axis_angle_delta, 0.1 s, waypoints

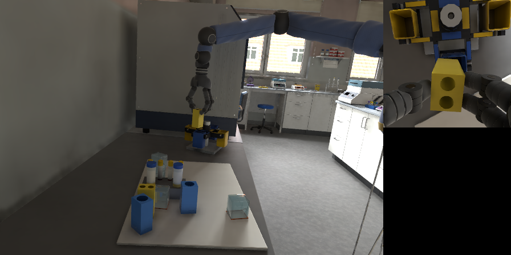R 811 -565 231, 1 1 -100, -81 58 0, 33, tips 0 -28 176, 15 27 177, -15 27 178. Base. Camera 922 786 463, -6 -97 -24, -100 4 7

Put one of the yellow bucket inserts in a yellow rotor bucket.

position: 0.9 -3.6 0.1; rotation: -0.40 -0.11 -0.91 1.8; gripper: 1.8; thumb: 0.0 1.2 -0.4; index: 0.0 -0.9 -0.2; middle: 0.0 -1.1 -0.3
base: 0.0 0.0 0.0
